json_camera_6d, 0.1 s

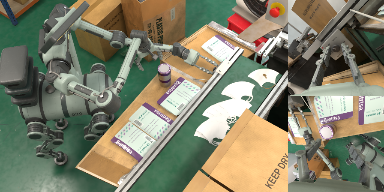R 35 -165 1916, 24 42 88, -86 51 -1, 96. L 376 -152 2106, 78 48 -42, -48 87 11, 36. Camera 2360, -9 -57 -82
{"right": {"position": [0.035, -0.165, 1.916], "rotation": [0.450, 0.752, -0.482, -0.861, 0.509, -0.011], "gripper": 0.096}, "left": {"position": [0.376, -0.152, 2.106], "rotation": [-0.415, -0.112, -0.903, -0.475, 0.873, 0.111], "gripper": 0.036}}

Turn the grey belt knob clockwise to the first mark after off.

{"right": {"position": [0.036, -0.165, 1.917], "rotation": [0.451, 0.752, -0.481, -0.861, 0.508, -0.013], "gripper": 0.096}, "left": {"position": [0.376, -0.152, 2.106], "rotation": [-0.413, -0.115, -0.904, -0.478, 0.872, 0.107], "gripper": 0.050}}
